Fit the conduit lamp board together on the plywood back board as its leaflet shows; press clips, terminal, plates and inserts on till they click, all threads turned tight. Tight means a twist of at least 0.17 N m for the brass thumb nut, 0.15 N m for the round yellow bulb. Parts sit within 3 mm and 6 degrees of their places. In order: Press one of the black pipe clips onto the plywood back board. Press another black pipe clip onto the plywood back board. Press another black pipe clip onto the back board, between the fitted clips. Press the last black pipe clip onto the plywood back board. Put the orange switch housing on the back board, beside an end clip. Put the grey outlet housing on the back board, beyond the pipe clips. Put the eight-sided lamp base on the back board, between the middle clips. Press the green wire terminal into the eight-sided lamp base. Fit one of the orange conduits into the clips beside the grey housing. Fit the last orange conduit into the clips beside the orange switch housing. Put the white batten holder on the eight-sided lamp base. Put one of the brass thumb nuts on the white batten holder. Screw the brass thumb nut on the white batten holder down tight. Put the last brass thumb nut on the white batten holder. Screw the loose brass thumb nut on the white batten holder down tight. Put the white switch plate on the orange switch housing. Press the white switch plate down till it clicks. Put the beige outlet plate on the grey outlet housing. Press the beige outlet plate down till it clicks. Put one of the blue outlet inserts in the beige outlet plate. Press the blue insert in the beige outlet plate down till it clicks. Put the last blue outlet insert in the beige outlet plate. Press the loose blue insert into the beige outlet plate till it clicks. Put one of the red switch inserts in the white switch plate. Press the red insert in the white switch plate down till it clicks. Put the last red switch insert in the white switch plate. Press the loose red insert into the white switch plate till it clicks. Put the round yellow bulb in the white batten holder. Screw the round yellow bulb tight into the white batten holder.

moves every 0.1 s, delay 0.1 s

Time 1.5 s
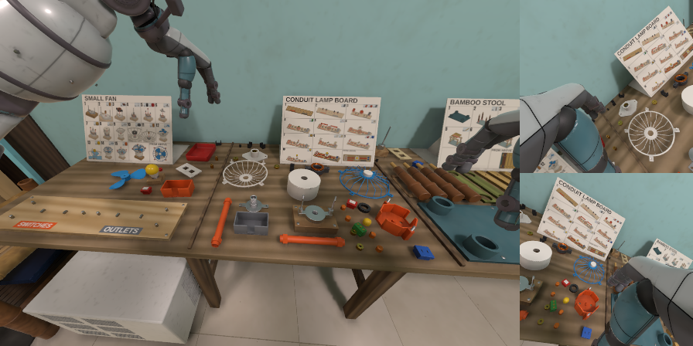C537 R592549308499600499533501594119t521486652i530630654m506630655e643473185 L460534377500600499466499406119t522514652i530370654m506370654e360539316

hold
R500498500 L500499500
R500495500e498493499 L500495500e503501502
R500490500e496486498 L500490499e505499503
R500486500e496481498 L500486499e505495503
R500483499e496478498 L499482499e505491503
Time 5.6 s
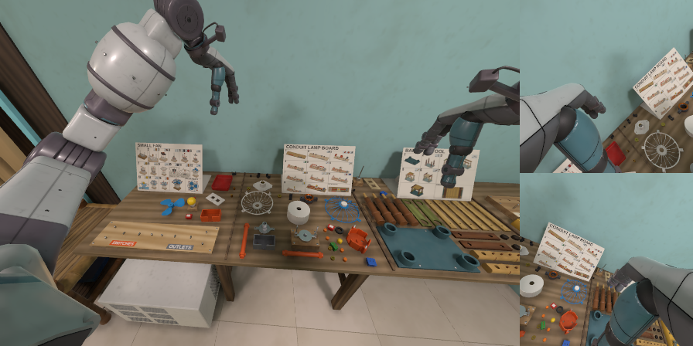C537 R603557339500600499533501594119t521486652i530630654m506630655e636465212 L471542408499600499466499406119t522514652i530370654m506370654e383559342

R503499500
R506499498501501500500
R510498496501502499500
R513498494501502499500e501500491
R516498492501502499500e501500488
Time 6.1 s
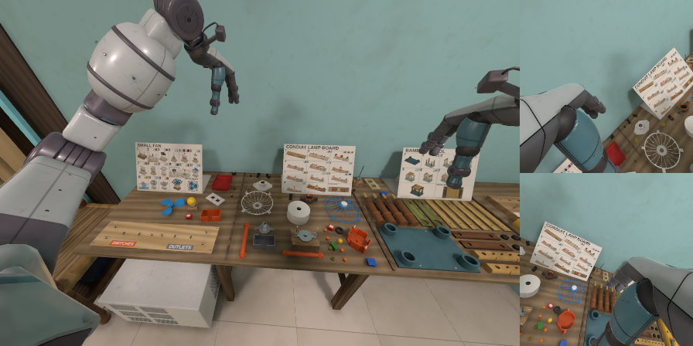C537 R607557338500600500535500594119t521486652i530630654m506630655e637466210 L471542408499600499466499406119t522514652i530370654m506370654e383559341

R519498491501503499500e501501486
R523500490500503498500e502503485
R525499489501504498500e502503482
R527499487501504498500e502503480
R529500484501504498500e502504479
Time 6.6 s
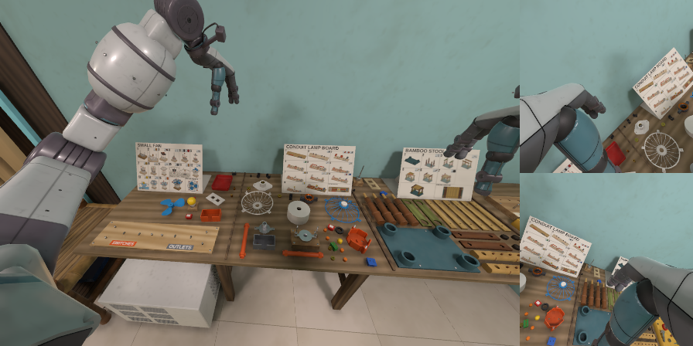C537 R620557332503600502541497591119t521486652i530630654m506630655e638468199 L471542408500600499466499406119t522514652i530370654m506370654e383559341

R530502481501505498500e503507478
R531503480501505498500e504508476
R532504480500505498500e504509477
R533505479500505498500e503509475
R532509477500505499500e503511475
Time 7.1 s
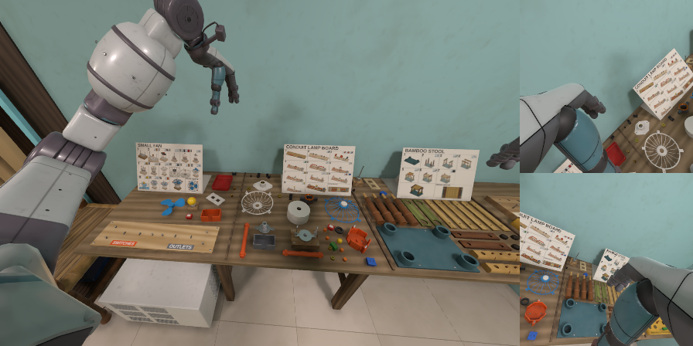C537 R638559321506600503549495587119t521486652i530630654m506630655e641473187 L471542408500600499466499406119t522514652i530370654m506370654e383559342

R531509476501505499500e504514473
R530511475501505499500e504515473
R529515474500504499500
R527517474500504500500
R525519476500504500500e505521476
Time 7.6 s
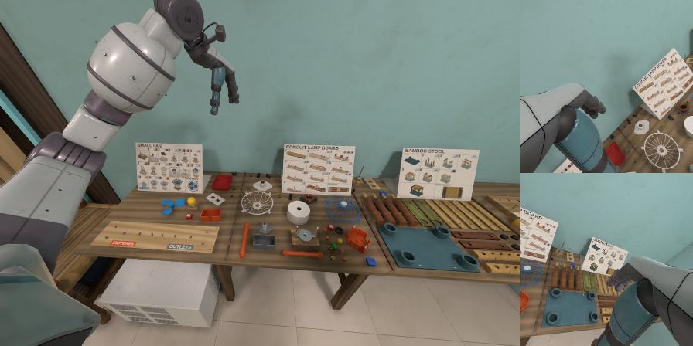C537 R654566307506600504556493582119t521486652i530630654m506630655e643483171 L471542408500600499466499406119t522514652i530370654m506370654e383559342

R522521477500504500500e506523478
R519524477499503501500e506524480
R516525479499502501500e506525481
R512528481499502501500e507527483
R509528483e506527485
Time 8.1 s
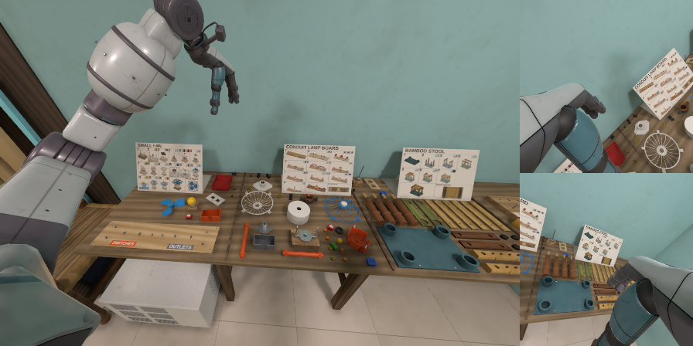C537 R664579295504600504561495579119t521486652i530630654m506630655e647497160 L471542408500600499466499406119t522514652i530370654m506370654e383559342

R506528486500501501500e506527486
R503529488500500502500e506528489
R500528491499499501500e507529491
R497530493499499501500e507529494
R495529496499498501500e507528495
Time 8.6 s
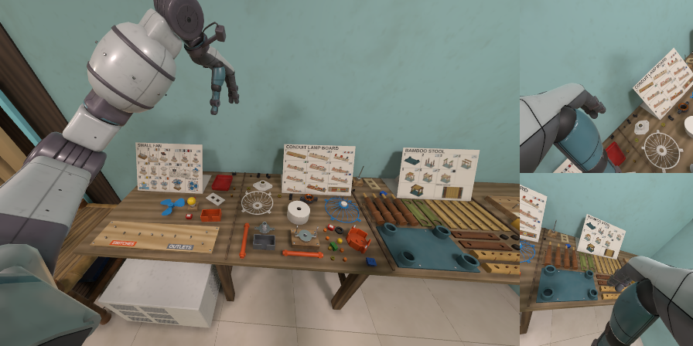C537 R665595289501600504560496580119t521486652i530630654m506630655e650512154 L471542408500600499466499406119t522514652i530370654m506370654e383559342

R493529498499497501500e507527497
R491527500500497501500e507528499
R489527501499497502500e507526501
R487525503499496501500e507524503
R486525504499496501500e506523505
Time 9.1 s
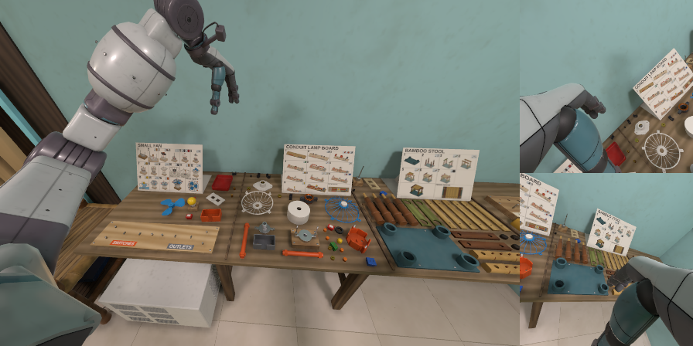C537 R660611289498600503555499583119t521486652i530630654m506630655e654527154 L471542409499600499466499406119t522514652i530370654m506370654e383559342

R486522506500496500500e505521505
R485522506499496500500e506520507
R485517507500495500500e505517507
R485517507500495500500e505517508
R485518506499495500500e506514510
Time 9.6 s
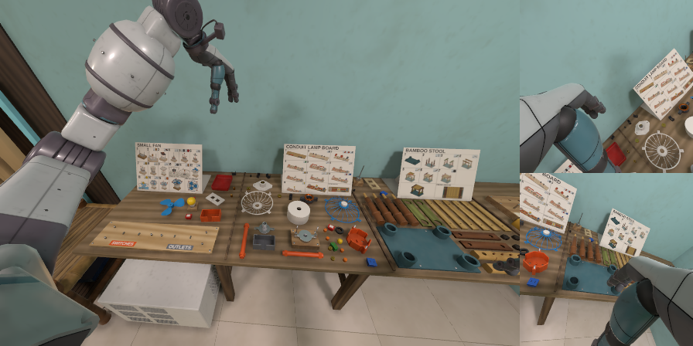C537 R652620291498600502549499587119t521486652i530630654m506630655e656535156 L471541408500600499466499406119t522514652i530370654m506370654e383558341

R485515507499495500500e505514511
R486511508500496499500e504512509
R485515506499496500500e505510510
R488509507500496500500e504508506
R490507506500496499500 Le499497498
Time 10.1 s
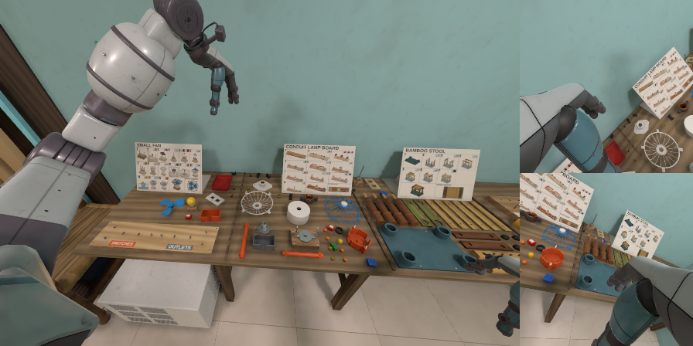C537 R645628295498600501541500591119t521486652i530630654m506630655e659542162 L471542408500600499466499406119t522514652i530370654m506370654e383559342

R490510503500497499500
R490510503500497500500
R493501506501497499500
R494504504
R495505502499498500500
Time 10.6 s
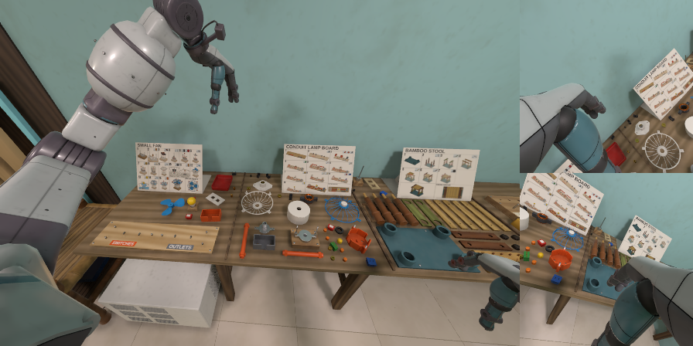C537 R639632298500600500536500593119t521486652i530630654m506630654e661546166 L471542408499600499466499406119t522514652i530370654m506370654e383559342

R496502502
R497501501500499500500
hold
hold
hold
B502499501
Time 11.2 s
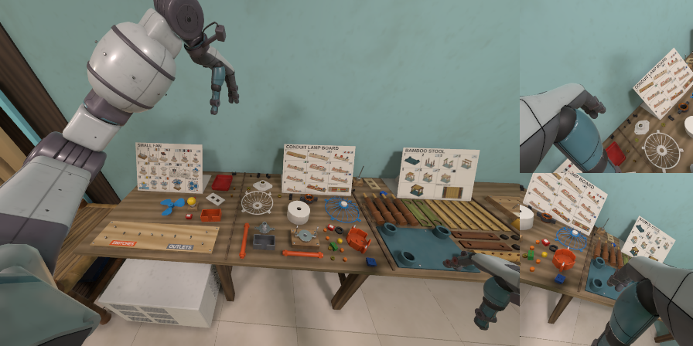C537 R638633299500600500534500594119t521486652i530630654m506630654e661546167 L471542408499600499466499406119t522514652i530370654m506370654e383559342

B509497507
B521493515
B534489524
R503504506 B545485531
B553483537
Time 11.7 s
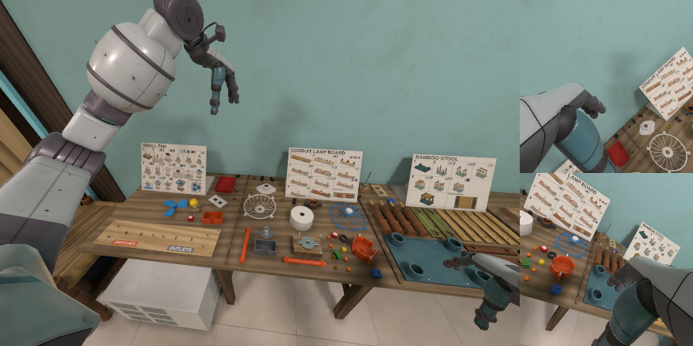C536 R639633299500600501534499594119t521486652i530630654m506630654e660546165 L471541408500600500466500406119t522514652i530370654m506370654e384559343

B557482540
B559482541
B557482541
B553483538
B546485533
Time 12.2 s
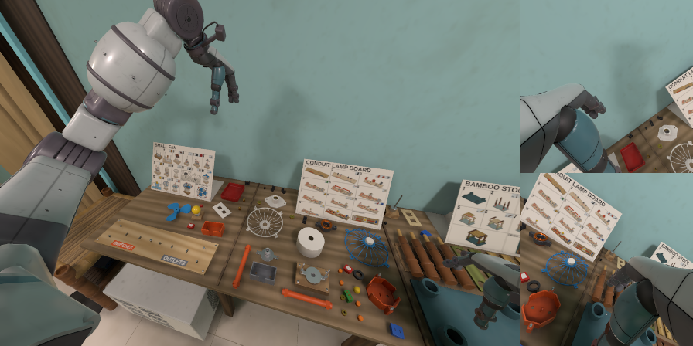C537 R638633299500600500534500594119t521486652i530630654m506630654e661546167 L471542408499600499466499406119t522514652i530370654m506370654e383559341

B538488526
B527492519
B514496510
hold
hold
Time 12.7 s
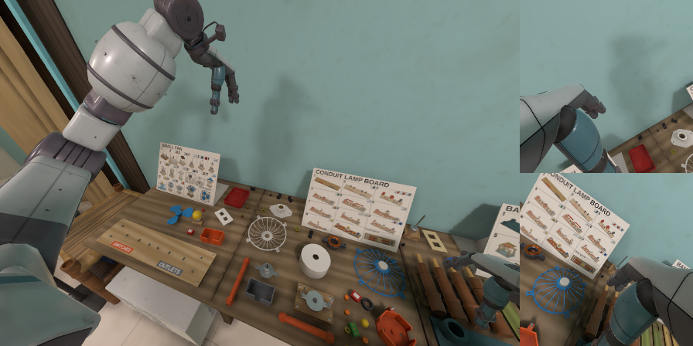C537 R638633298500600499534501594119t521486652i530630654m506630654e661546166 L471542408499600498466498406119t522514652i530370654m506370654e383558340

hold
hold
hold
hold
hold
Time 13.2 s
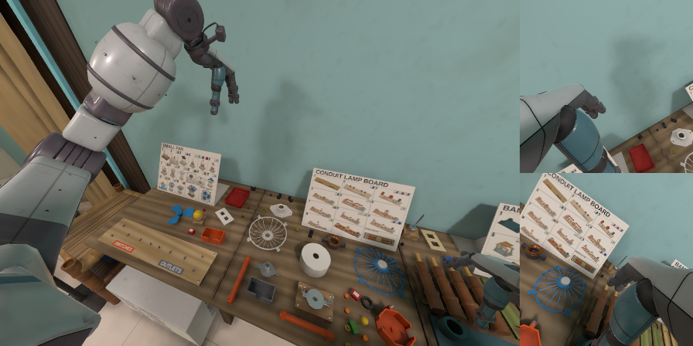C537 R638633298500600500534500594119t521486652i530630654m506630654e661546167 L471542408499600499466499406119t522514652i530370654m506370654e383559341

hold
hold
hold
Lm500501500
Li498500500m500518500
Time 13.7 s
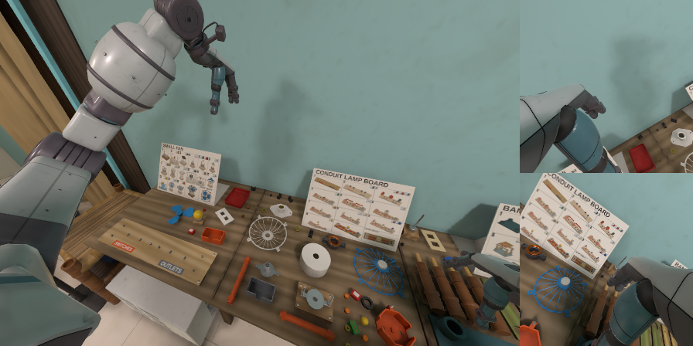C537 R638633299500600500534500594119t521486652i530630654m506630654e661546168 L471542408500600499466499406119t522514652i530370654m506370654e383559342

Li495500500m500549485
Li493500499m502566457
Li494500499m503553443
Lm503525457
hold
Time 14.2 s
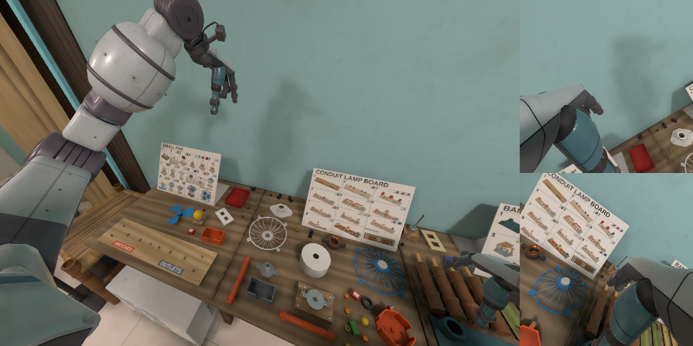C537 R638633299500600500534500594119t521486652i530630654m506630654e661546168 L471542408500600499466499406086t522514652i522371653m508443605e383559342

Lm500501494
hold
hold
L501507502501502500500t500499500i500507502
L502516506503505500500t500496501i500512502
L503526510504508500500t500493501i500514501
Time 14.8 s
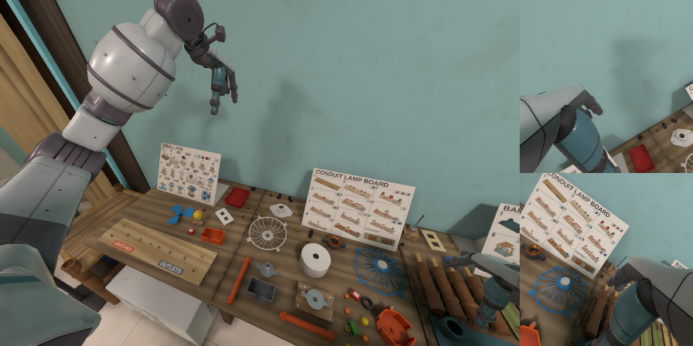C537 R638633299500600500534500594119t521486652i530630654m506630654e661546168 L471543409499600500465500406084t522514652i522372653m508446593e383559341

L504531512505510499500t500491501i500512500
L504535513505511499500t500489500i500510500
L504537514506511500500t500489500i500510500
L505537514506511500500t500489500i500510500
L505537514506512500500t500490500i500511500
